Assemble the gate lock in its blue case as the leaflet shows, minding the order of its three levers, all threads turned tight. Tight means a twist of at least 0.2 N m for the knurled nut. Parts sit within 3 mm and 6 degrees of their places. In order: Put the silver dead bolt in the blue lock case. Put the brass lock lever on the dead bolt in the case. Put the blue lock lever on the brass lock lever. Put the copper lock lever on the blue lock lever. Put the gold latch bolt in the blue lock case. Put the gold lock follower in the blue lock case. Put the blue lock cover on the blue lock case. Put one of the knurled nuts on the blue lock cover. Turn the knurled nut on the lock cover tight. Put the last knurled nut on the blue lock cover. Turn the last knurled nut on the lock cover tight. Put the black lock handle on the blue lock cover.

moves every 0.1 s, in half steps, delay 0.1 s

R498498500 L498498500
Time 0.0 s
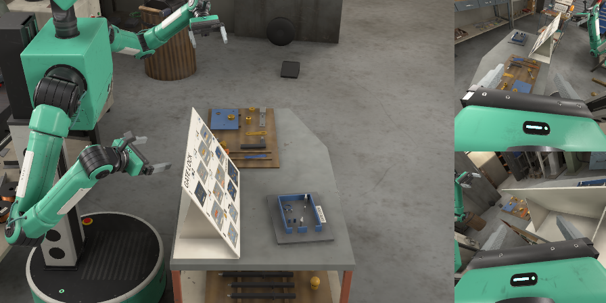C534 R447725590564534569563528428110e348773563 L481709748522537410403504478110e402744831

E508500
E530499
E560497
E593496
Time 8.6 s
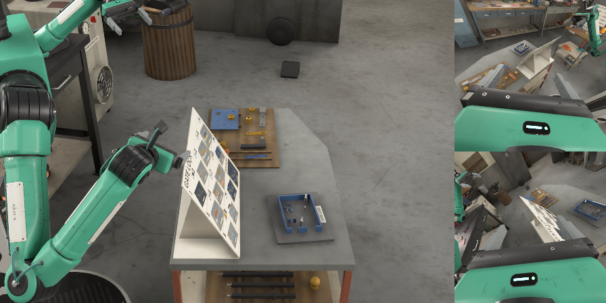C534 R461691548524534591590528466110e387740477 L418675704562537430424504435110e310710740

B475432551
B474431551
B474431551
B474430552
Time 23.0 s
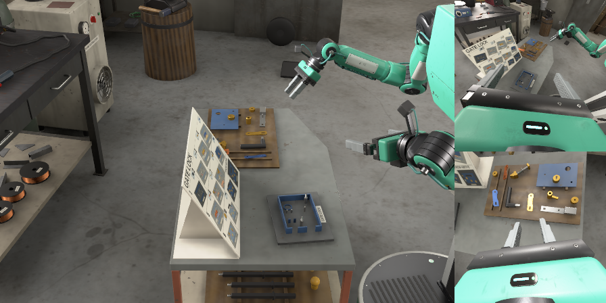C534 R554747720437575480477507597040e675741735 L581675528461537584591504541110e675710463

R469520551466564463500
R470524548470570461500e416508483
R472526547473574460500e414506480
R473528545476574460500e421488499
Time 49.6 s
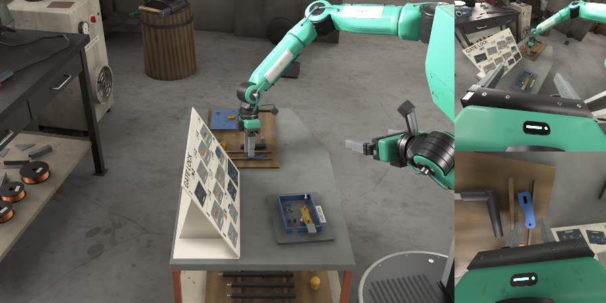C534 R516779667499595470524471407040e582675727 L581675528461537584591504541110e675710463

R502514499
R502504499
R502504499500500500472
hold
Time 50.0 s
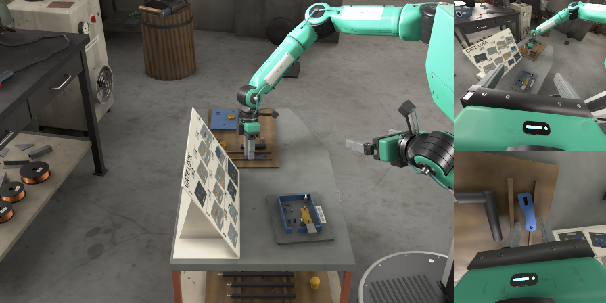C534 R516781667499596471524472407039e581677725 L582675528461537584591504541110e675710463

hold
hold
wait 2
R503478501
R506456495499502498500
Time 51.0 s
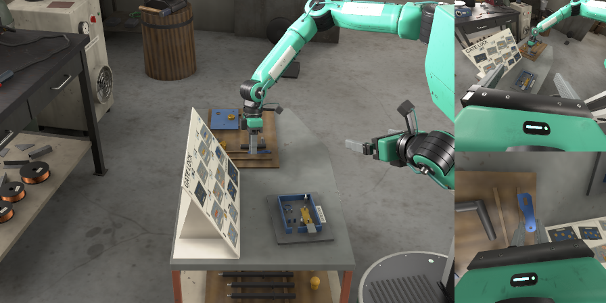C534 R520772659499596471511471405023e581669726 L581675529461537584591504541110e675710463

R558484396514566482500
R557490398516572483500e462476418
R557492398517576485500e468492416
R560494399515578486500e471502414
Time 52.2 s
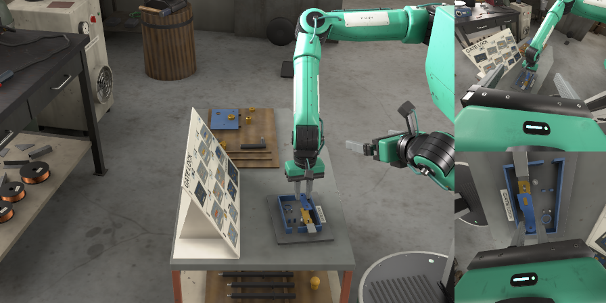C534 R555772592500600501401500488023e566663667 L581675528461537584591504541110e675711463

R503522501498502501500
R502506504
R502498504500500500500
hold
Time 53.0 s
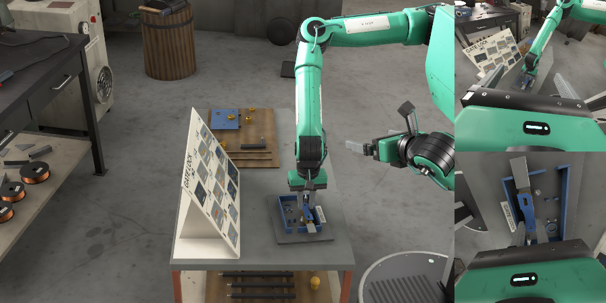C534 R556777590500600500400500492023e567667664 L581675528461537584591504541110e675711463

R503504501
R501504502
R501504502
R501506502e501504488
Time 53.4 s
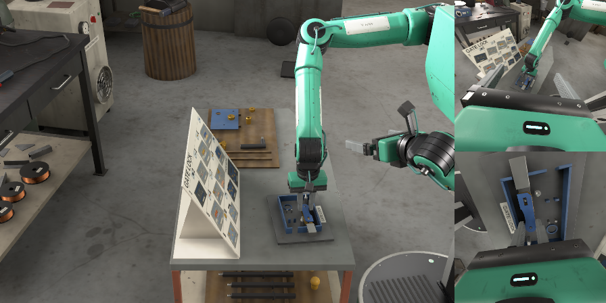C534 R556779590500600501400500492023e567668663 L581675528461537584591504541110e675711463

R501508502
R503508501
R503508501
R501506502
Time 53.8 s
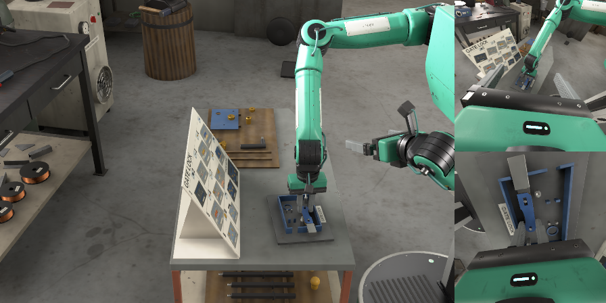C534 R556781590500600501400500492023e567668662 L581675528461537584591504541110e675711463

hold
hold
R501498502
hold
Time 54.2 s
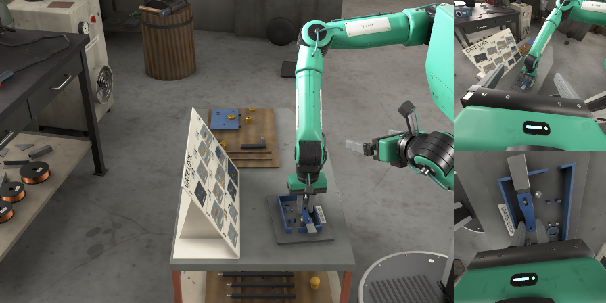C534 R556781590500600501400500492023e567669662 L581675528461537584591504541110e675711463

hold
hold
hold
R501500502500500500510
R501500502500500500506
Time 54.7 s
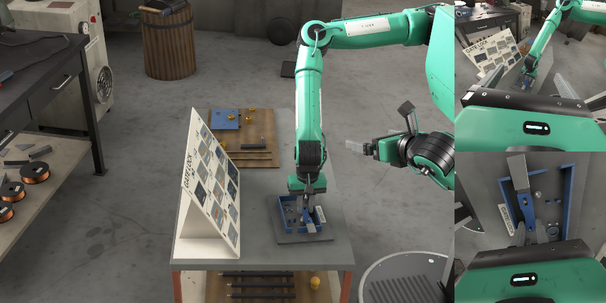C534 R556781590500600501400500492023e567669662 L581675528461537584591504541110e675711463

hold
hold
R504488503
R504470503
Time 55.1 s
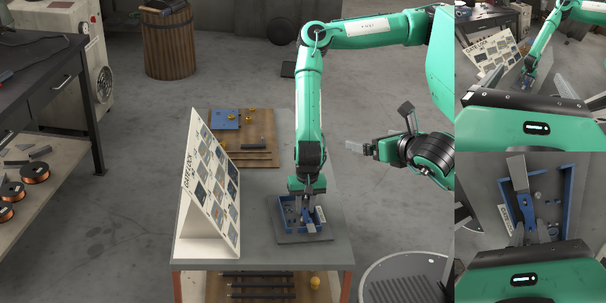C534 R556781590500600501400500492029e567669662 L581675528461537584591504541110e675711463

R501454506500498500500
R498442514498496501500
R493442537494486505504
R483454575486468512500
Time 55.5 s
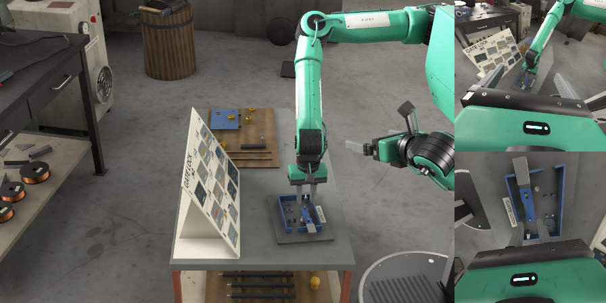C534 R556771592499600499401499489029e566663665 L581675528461537584591504541110e675711463

R472472601478454520500e507486646
R461484611475446530500e520522668
R454492610484442535500e532530656
R446496607498442532500e536520623
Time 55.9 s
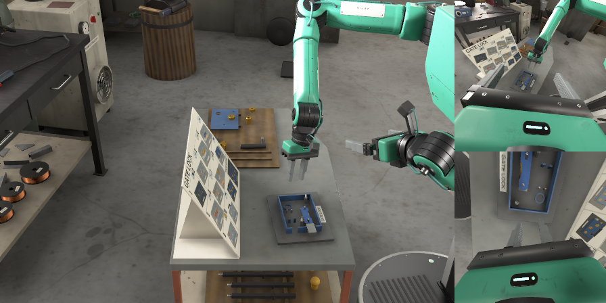C534 R548765614484597482413477456033e568659695 L581675529461537584591504541110e675711463

R438498602511442528500e534516592
R431498601521442525500e529506568
R425500601528444520500e522510549
R419498598532448511500e511498523 Le496498500
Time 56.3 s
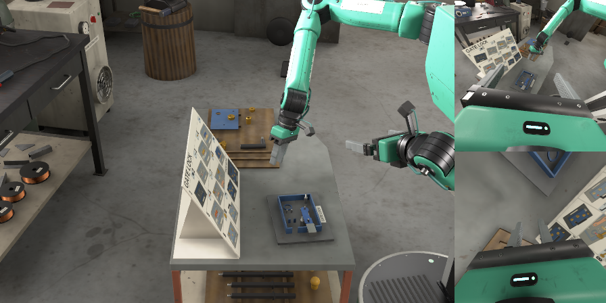C534 R534765636473595482447470421033e576662718 L581675528461537584591504541110e675711463

R417500594538452501500e499500498
R414498589545454491500e484510472
R413502585547458482500
R410506580544462476500
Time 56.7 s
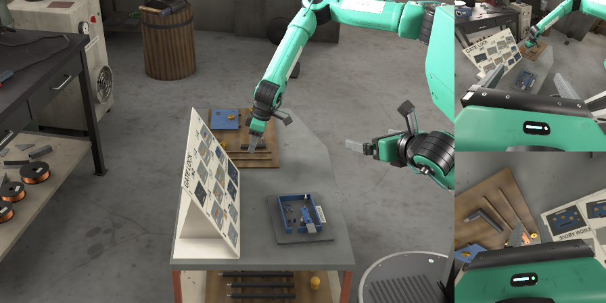C534 R515765657479598502480498402033e577663719 L581675528461537584591504541110e675710463

R412514575535466476500
R417524567522472482500
R436534551513480489500
R469538527506490495500
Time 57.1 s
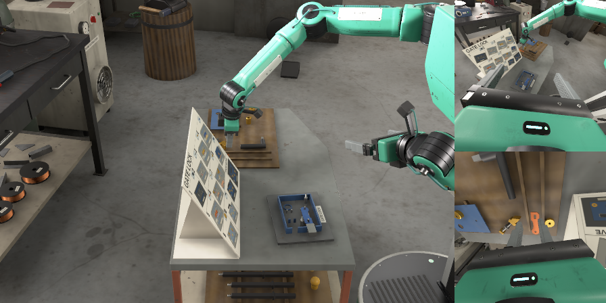C534 R496770673492597521505521402033e571669705 L581675528461537584591504541110e675710463

R493532508
R501514502501498502500
R502502499
hold
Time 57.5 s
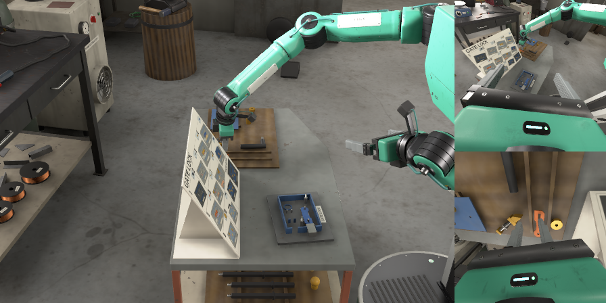C534 R493775676493597522509523403033e570676700 L581675528461537584591504541110e675710463

hold
hold
R483500497492506506500
R464504495483512511500
R450510493478514513500
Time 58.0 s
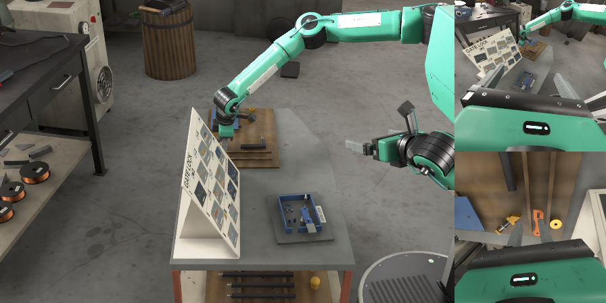C534 R491775675491598520506521402033e570677699 L581675528461537584591504541110e675710463

R443510492476514514500
R452506493478514513500
R466504494483510511500
R484500499
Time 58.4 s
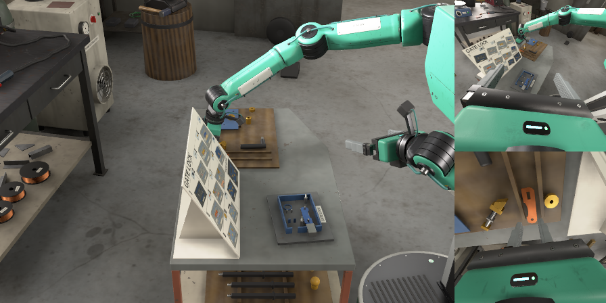C534 R480778673484599505494504400033e570684695 L581675528461537584591504541110e675710463

hold
hold
hold
hold
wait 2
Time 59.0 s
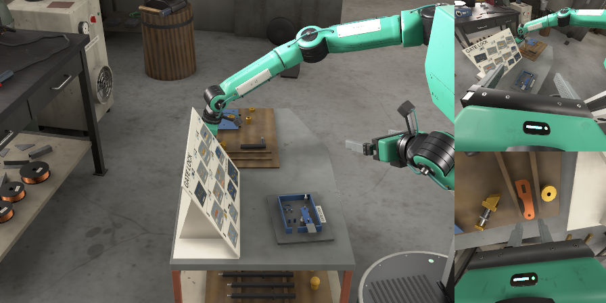C534 R477778673481598502493500400033e571686694 L581675528461537584591504541110e675710463

R505496502
hold
hold
hold
R504512500
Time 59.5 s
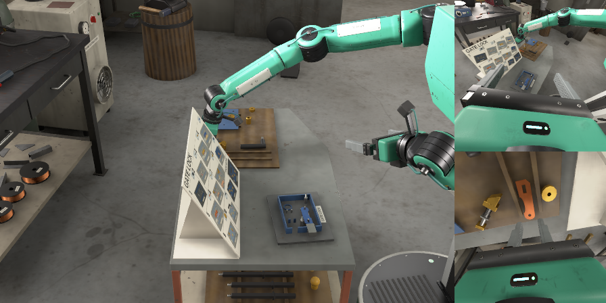C534 R478778673481598502493500400033e571686694 L581675528461537584591504541110e675710463

R504526500
R507526501
R507516501
R505506502
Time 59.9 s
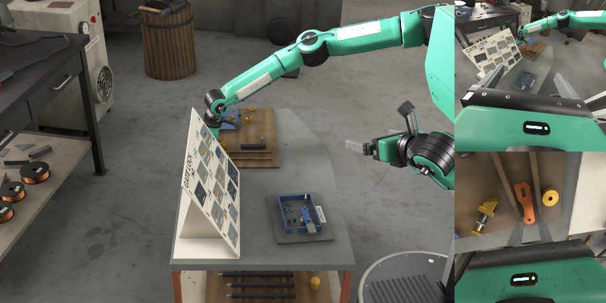C534 R478782673481598502493500400033e571689692 L581675528461537584591504541110e675710463

R505502502498500501479
hold
R504502500500500500500
hold
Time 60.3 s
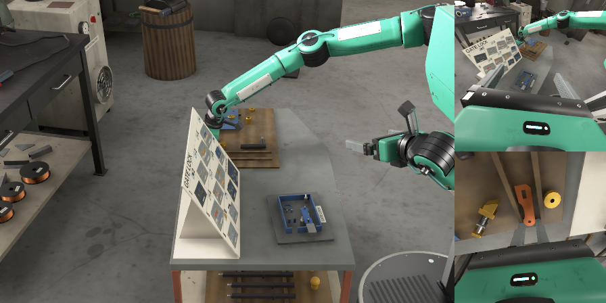C534 R478783673481598501493500400023e571689692 L581675528461537584591504541110e675710463

hold
hold
R504480500
R511458499500502500500
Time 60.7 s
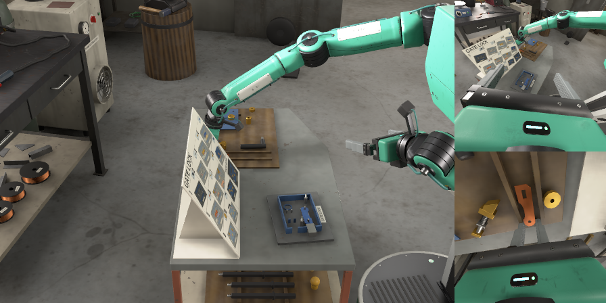C534 R478783673481598502493500400023e571689692 L581675528461537584591504541110e675710463

R539450492498508501500
R571458481497512499500e507434568
R599466474496518497500
R615476466495524498500
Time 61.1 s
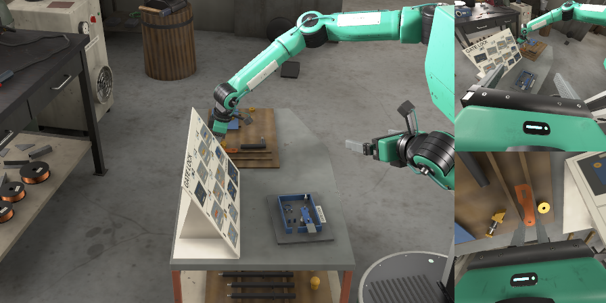C534 R489774670480598502486499401023e572677705 L581675528461537584591504541110e675710463

R620484463496526497500
R621486461496526497500
R622488458496528497500
R621490456496530497500
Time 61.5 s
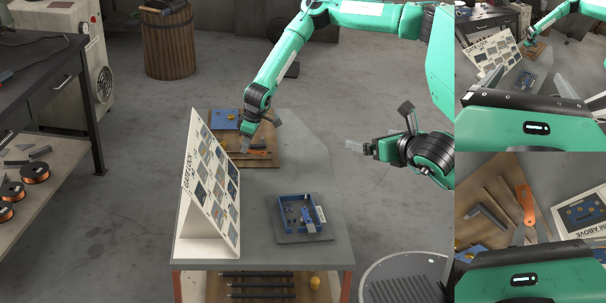C534 R515770661481598503466496406023e576666717 L581675528461537584591504541110e675710463

R619492453498532496500e507510514 Le494500501
R618494449498534496500
R614496446498536496500
R612494443498538496500
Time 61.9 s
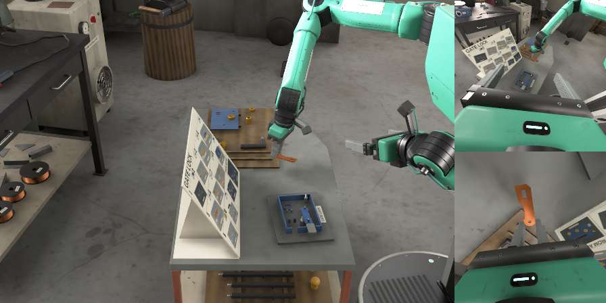C534 R541769650484599505444495417023e578665721 L581675528461537584591504541110e675710463

R611494436500540496500
R604494431501544497500
R595494422503548496500e470522426
R583492410503552496500e468524404
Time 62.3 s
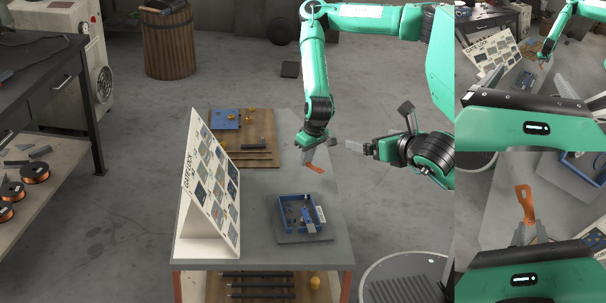C534 R564768635488599510420496440023e574669713 L581675528461537584591504541110e675710463

R557492398505554497500
R524492390505552497500
R484496390504544498500
R446502399504534500500
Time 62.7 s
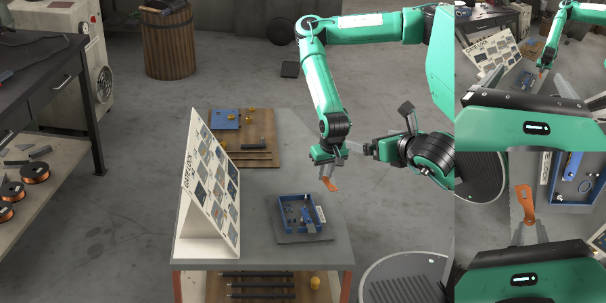C534 R573766611496598517403500475023e568675690 L581675528461537584591504541110e675710463

R428516417503522501500
R424528435499512503500
R445536460
R476540487
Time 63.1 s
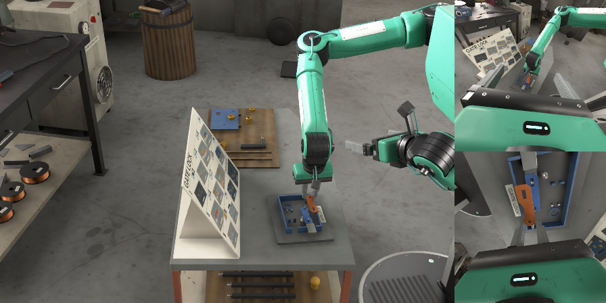C534 R558771594499598520400501491023e568681670 L581675528461537584591504541110e675710463

R495528503
hold
hold
R499498503500500500500
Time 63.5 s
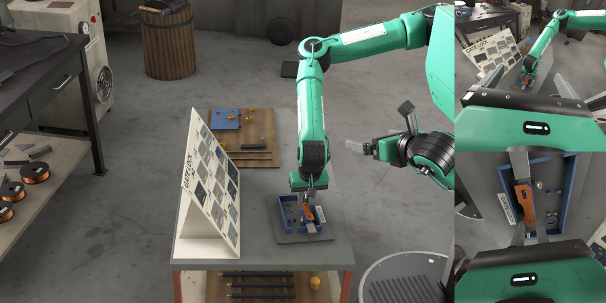C534 R556776593498598519400500490023e569684667 L581675528461537584591504541110e675710463

hold
hold
R502500504
R502504504501500502500
R502506504
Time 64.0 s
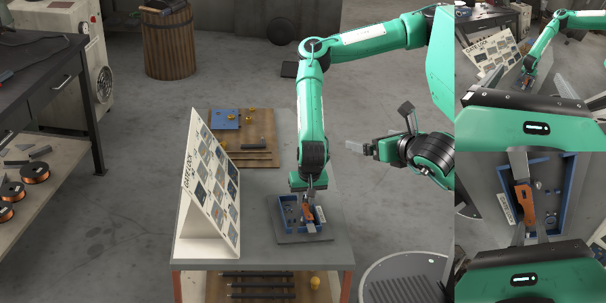C534 R556776593498598519400500490023e569685667 L581675528461537584591504541110e675710463

R501504502
R501502502
R503504501
R503506501
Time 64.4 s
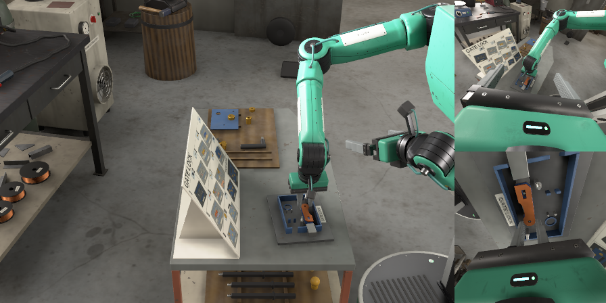C534 R556778593497598520400499490023e569685666 L581675528461537584591504541110e675710463

R503508501
R503510501
hold
hold
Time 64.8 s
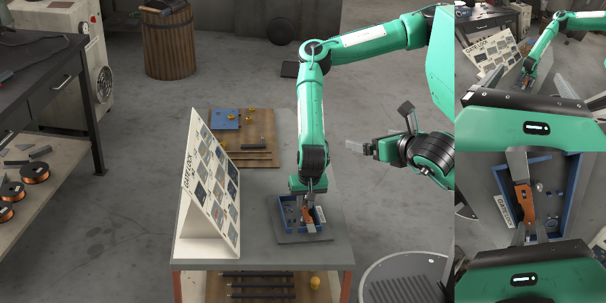C534 R556780594497598520400499490023e569686666 L581675528461537584591504541110e675710463

R501500502500500500510
R501500502500500500506
hold
hold
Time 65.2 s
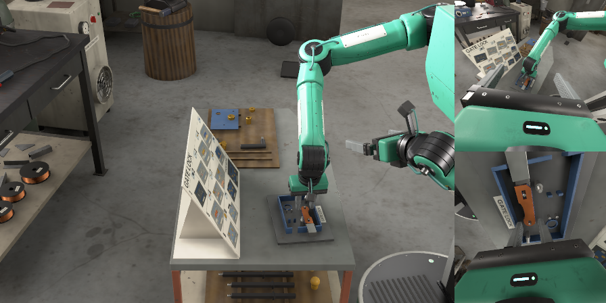C534 R556780593497598520400499490033e569687666 L581675528461537584591504541110e675710463

hold
hold
hold
hold
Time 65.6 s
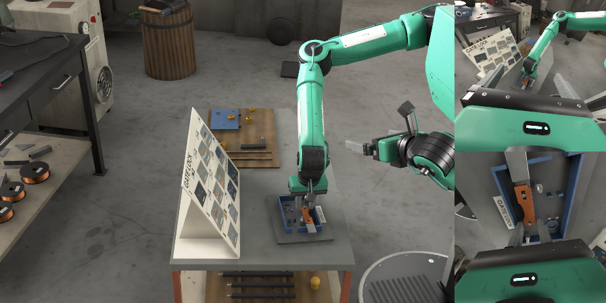C534 R556780593497598520400499490029e569687666 L581675528461537584591504541110e675710463

hold
R501482502
R502460504
R495446513498498501500
R486442527494496501495
